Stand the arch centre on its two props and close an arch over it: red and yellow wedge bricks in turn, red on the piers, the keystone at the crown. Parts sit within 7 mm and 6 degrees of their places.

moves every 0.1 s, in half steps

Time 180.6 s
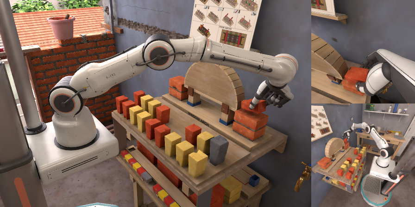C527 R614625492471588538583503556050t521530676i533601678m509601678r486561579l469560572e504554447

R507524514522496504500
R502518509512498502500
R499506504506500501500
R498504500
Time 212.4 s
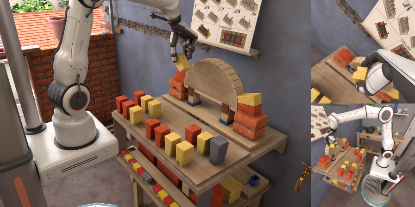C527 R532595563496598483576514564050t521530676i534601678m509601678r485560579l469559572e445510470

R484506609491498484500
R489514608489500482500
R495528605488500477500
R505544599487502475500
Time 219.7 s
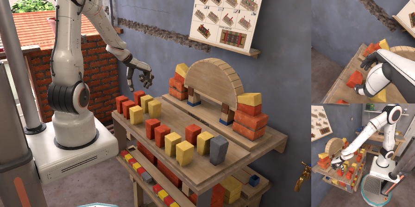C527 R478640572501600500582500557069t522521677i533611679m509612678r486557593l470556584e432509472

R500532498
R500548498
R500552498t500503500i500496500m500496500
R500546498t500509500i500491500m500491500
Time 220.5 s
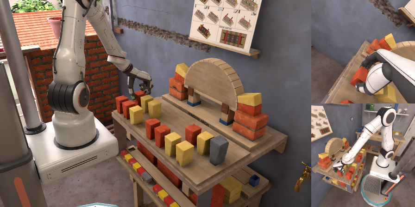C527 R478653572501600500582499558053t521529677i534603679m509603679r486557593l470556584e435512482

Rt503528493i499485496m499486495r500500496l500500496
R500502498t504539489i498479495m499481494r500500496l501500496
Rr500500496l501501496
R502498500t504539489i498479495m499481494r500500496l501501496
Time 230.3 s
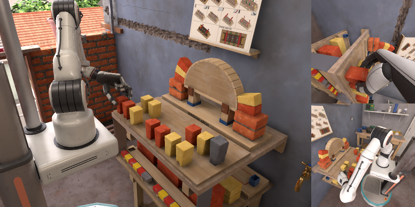C527 R453654557546561435582499557053t520528677i533602679m509603679r486557594l470556585e412532511

Rt503525494i499490497m500490496r500500496l500500496
Rt505538489i498483496m499482494l501500496
Rt505538489i498482496r500500496l501501496
Rt505539489i498480495m499480494r500500496l501501496
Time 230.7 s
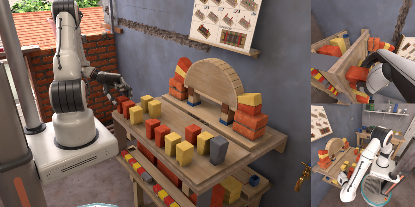C527 R453654557545561435582499557050t520532676i533602678m508603678r486557590l470556581e412532511

R500496500i498479495r500501496
R502480500r500501496l501501497
R508458500502500502500r500501496l500501497
R520432500506502509500t503538489i498481495m500482494r500501496l500501497
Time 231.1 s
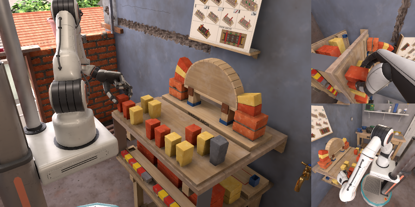C527 R454650557545561435582500557050t522531676i533602678m508601678r486557585l470558576e413530508

R535414501509502514500t503536489m500483494r500501496l500501497
R551408500513502517500
R564410495515502519500t502535490i498482496m499483495r500502498l500501498
R578414487514502521500
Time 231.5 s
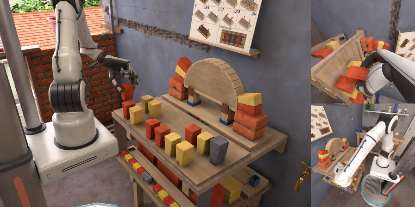C527 R463633558536572441583505556050t523531676i533602678m509602678r486559581l469559573e422517492

R583420482515502519500r499502499
R586432476513502517500r499502499
R591440471513502515500
R595446466514502513500t501534491i499482496m500484495
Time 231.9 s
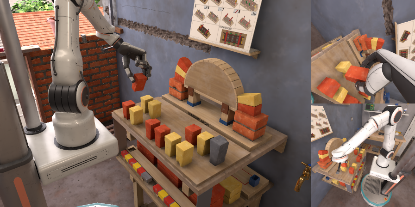C527 R481618553523582448582512556050t522531676i533602678m509602678r486561580l469559573e429509474

R596450460512502511500
R596454456512502511500
R595460456511502508500
R597460454511502506500t502533491i498483496
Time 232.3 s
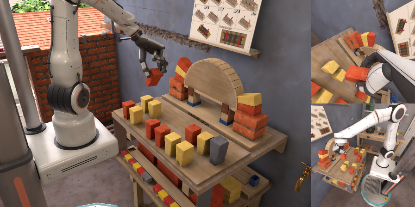C527 R501609545515588455582515555050t522531676i534602678m510602678r486561580l469559573e431506463

R595464454511500506500
R593466451511500506500
R596466450509502506500
R593468451509504504500
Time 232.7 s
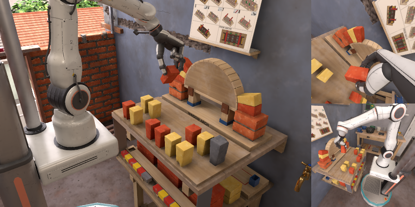C527 R522602535508592462581516556050t522531676i534602678m510602678r486561580l469559573e433506458

R594468449512504502500
R596468446512504502500
R595468445509504504500
R594470447509504504500
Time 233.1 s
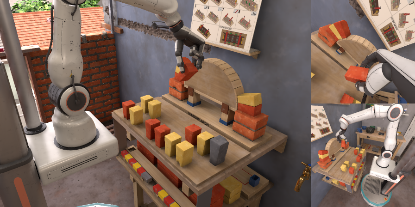C527 R542596525503595470582514555050t522531676i534602678m510602678r486561580l469559573e437506458

R592470449512504502500
R592472447512504500500
R595474445514504501500
R596478448514504503500
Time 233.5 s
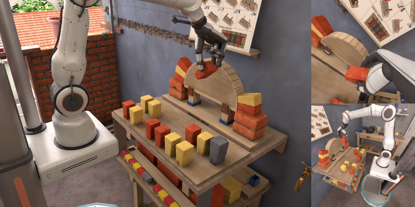C527 R562590514500598479583512554050t522531676i534602678m510602678r486561580l469559573e446508459

R596482448514504503500
R598490450518504502500
R599500453520504502500
R600516459522502504500
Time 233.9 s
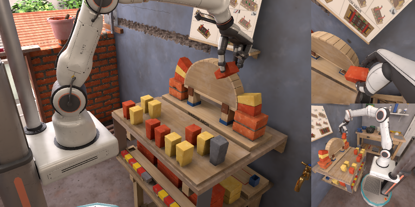C527 R583588505496600491584508553050t522531676i534602678m510602678r486561580l469559573e462514459

R600530467524500505500
R592546478524498505500
R580554487524496505500
R562558496522496504500
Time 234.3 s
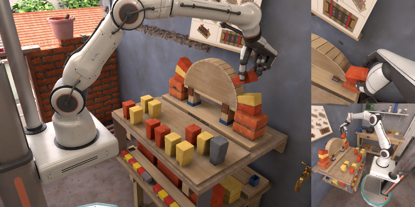C527 R602597501491599507583503556050t522531676i534602678m510602678r486561580l469559573e482526457

R543552500518496504500
R524538505512498502500
R509524504
R501510504502500498500
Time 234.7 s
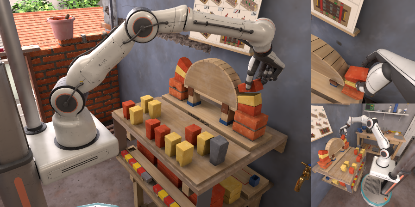C527 R609606502488598516582501558050t521531676i534602678m510602678r486561580l469559573e490534455

R498502502502500498500
R498500500t503532492
hold
hold
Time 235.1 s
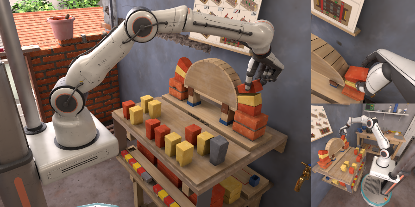C527 R608606502489598516582500558050t521531677i534602678m510602678r486561580l469559573e490534456

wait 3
R499498496
hold
R498496498
R498496498
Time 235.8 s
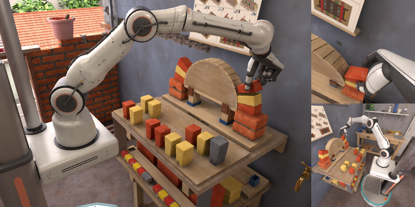C527 R608606502489598516582500558050t521531677i534602678m510602678r486561580l469559573e490534455

Rt504532492i498484497
R501500496
R500508500
R498516502502500502500i498484496m499485495
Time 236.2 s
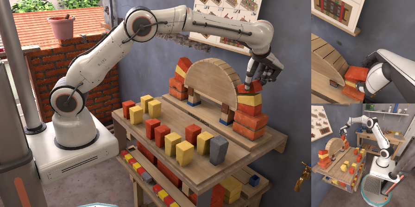C527 R608607502489598516582500558050t522530677i534602678m509602678r486561580l469559573e490534456

R497516504
R498512502t503531492
R498508500
R498504498
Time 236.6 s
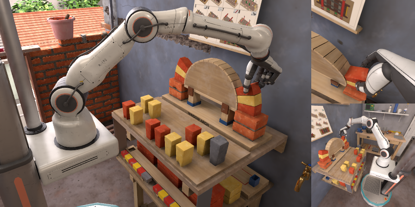C527 R608610503488598517582500558050t522530677i534602678m509601678r486561580l469559573e490534456

hold
Rt503533491
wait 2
R500504498t502517497i499492499m499492498
Rt500499500i500499500m500499500
Ri500501500m500501500
Rt500499500i500502500m500502500
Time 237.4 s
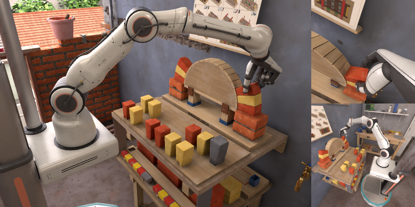C527 R608610503488598517582500558053t521528677i534603678m509603678r486561580l469559573e490534456

Rt500499500i500502500m500502500
R501500496t500498500i500503500m500502500
R509486487500500498500t500492500i500508500m500508500r500497504l501498503
R515470476499502496500t500494500i500506500m500507500r501495505l501497505
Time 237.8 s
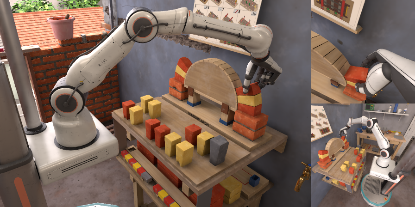C527 R608610503488598517582500558060t521525677i534607678m509607678r486560580l469559573e490534456

R519464465498506489500r500498508l501497508
R517466456495508485500m500501500r500499505l501499505
R505478446493506482500r500500504
R487494442493504484500r500500503l500500502
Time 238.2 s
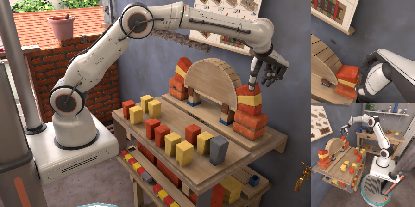C527 R612603494499599514584493554069t521521677i534611678m509612678r486557588l470556580e486530453

R464508436494502491500r500500503l500500502
R443518429493500495500r500500503l500500502
R432528433494498499500r500500503l501500502
R424536440494498501500r500500503l501500502
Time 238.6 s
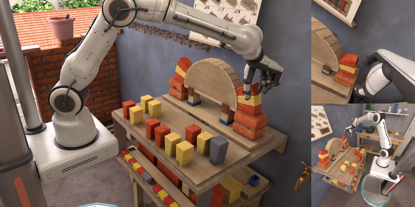C527 R601606480505599510584491554069t521521677i534611678m509612678r486557592l469556583e474520449

R420544451493496503500
R416548463493496503500
R414552473494496501500
R413556476494498501500
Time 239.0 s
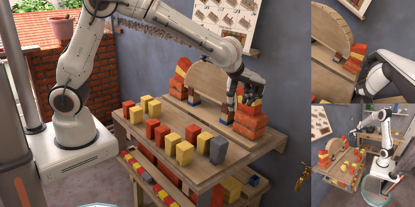C527 R583616471506600506582492556069t521521677i534611678m509612678r486557594l470556584e461513447

R416556483492498500500
R417558487490498500500
R419558488488498500500
R421558488485498501500
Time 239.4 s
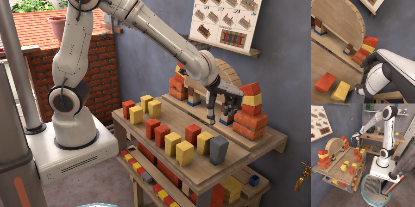C527 R565628468508600499582494557069t521521677i534611678m509612678r486557594l470556584e451509447

R433552489487498502500
R451546492490498500500
R473534495494498501500
R486526497
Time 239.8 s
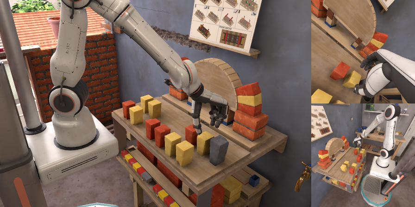C527 R553638466509599491581498558069t521521677i534611678m509612678r486557594l470556584e446508448

R496514497
R498508498
hold
hold
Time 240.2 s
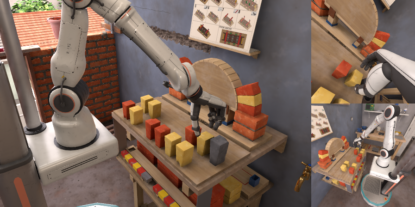C527 R553640466508599491581499558069t521521677i534611678m509612678r486557594l470556584e447508448

R502502498
hold
R502504498
R502516500498500500500
R502532500
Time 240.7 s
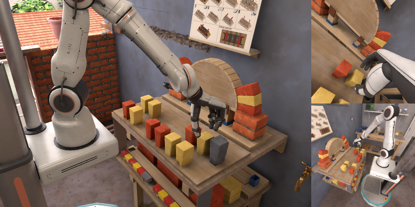C527 R553642466508599490581499558069t521521677i534611678m509612678r486557594l470556584e448508448

R502546500
R502552498t500503500i500497500m500497500
R502546498t500509500i500491500m500491500
R500534498500502500500t500512500i500487500m500488500
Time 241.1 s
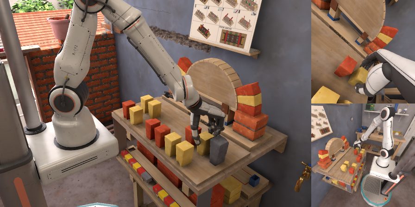C527 R553652466508599490581500558058t521527677i534605678m509606678r486557594l470556584e456511448

R500518498t500511500i500494500m500489500
R500504498500500500500t500499500m500499500
Rt501514497i499493498m500495497r500500498l500500499
Rt503528493i498485496m499487495r500500496l500500496
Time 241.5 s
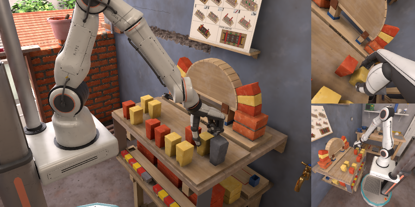C527 R553653466508599490582500558051t521529677i534602678m509602678r486557593l470556584e457511448

Rt504540488i498480494m499481493r500500496l501500496
Ri498480495m499482494r500500496l501501496
Rt504539489i498479495m499481494r500500496l501501496
Rr500500496
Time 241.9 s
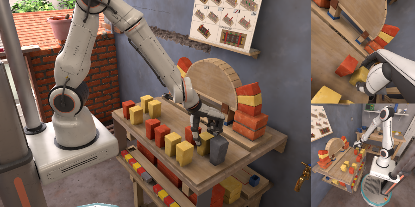C527 R553653466508599490582500558050t521531676i534601678m509602678r486557587l470557578e457511448

R502502500r500501496l500501497
Rt504537489r500501496l500501497
Rt504536490i498480496r499501496l500501497
Rt504535490m500482494r499501496l500501497
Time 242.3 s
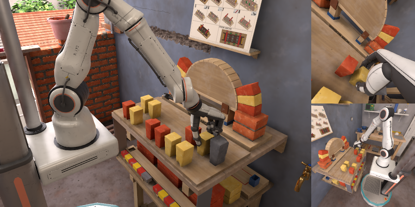C527 R553653466508599490582500558050t521530676i534601678m508601678r486558582l470558574e458511448

Ri498481496m500483495
Rt504534491r500502498l500501498
R504492499502500500500t504532492i498483496m499484496
R506474501m499485495r500502499
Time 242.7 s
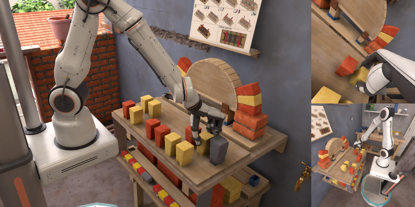C527 R553652466507599490581500558050t522530676i534601678m509601678r486559580l469559572e457511448

R517450505508498500500t503531492r499502499
R530432514518498500500t502530492i498484496m500486495
R543424521526498503500
R555418529531496506500
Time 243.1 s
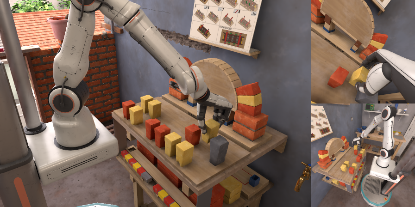C527 R560638471507600505580492559050t521530676i533601678m509601678r485561579l469559572e454510447

R564418535530494512500
R566416538529494518500
R564416537527494520500t503532492
R562412539524494521500
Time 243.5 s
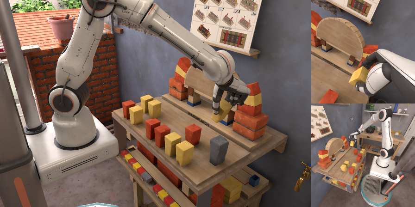C527 R572620481492597524579491561050t521530676i533601678m509601678r485561579l469559572e462513446

R559414542522496523500
R555416542522500523500
R555420542522502521500
R557426542522502521500
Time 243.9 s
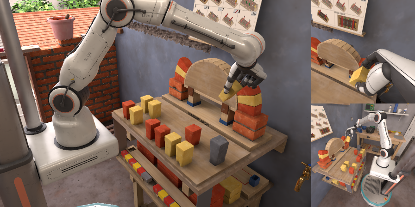C527 R583602491476589538579495561050t521530676i533601678m509601678r485561579l469559572e475520446

R557442540522502521500
R560458538521504518500
R560474536519504516500
R559488532520504514500
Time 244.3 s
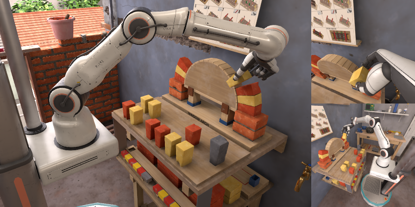C527 R595593500464579550580499560050t521530676i533601678m509601678r485561579l469559572e490533446

R558500528518504514500
R552508525516502511500
R539514520513502507500
R524516513509502504500
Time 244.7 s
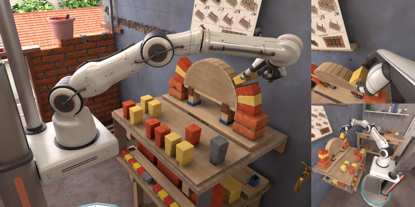C527 R604596506458571557581501559050t521530676i533601678m509601678r485561579l469559572e503552447

R511510504
R506504499
R503500496
hold
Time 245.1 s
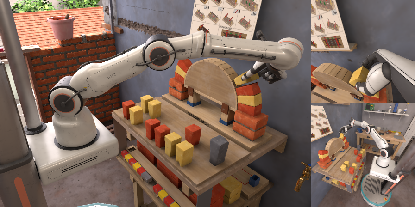C527 R605597507458570558581500559050t521530676i533601678m509601678r485561579l469559572e505555447

hold
hold
hold
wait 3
R499506496502500502500
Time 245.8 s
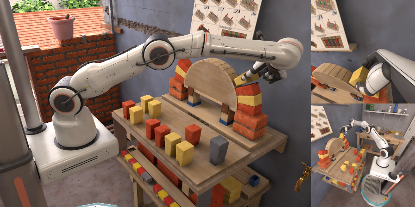C527 R605597507458570558581500558050t521530676i533601678m509601678r485561579l469559572e504554447

R498514498502502502500
R498516498
R498510500502500500500
R500508498
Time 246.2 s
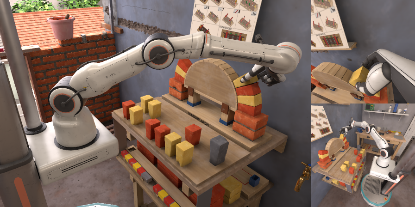C527 R605600507458569559582500558050t521530676i533601678m509601678r485561579l469559572e504554447

hold
R501500496
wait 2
R501502496t501516497i499491498m499492498
Rt499500500i500499500m500499500
R501502496t500499500i500501500m500501500
